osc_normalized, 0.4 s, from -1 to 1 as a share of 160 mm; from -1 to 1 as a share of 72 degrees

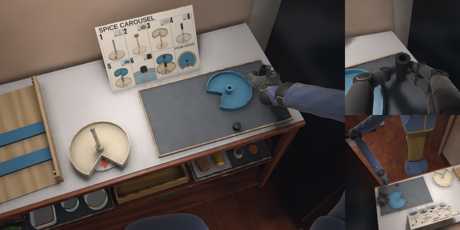R 966 -540 66, 78 -26 -57, -32 -95 -1, 25, tips 0 -27 177, 15 22 179, -15 21 179. Base. Camera 74 -7 1339, 50 -7 -86, -15 -99 0

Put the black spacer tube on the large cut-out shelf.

[0.000, -0.004, 0.026, 0.000, 0.000, 0.000, 0.89, 0.000, 0.038, -0.013, 0.000, -0.028, -0.011, 0.000, -0.028, -0.009, 0.000, 0.000, 0.000]
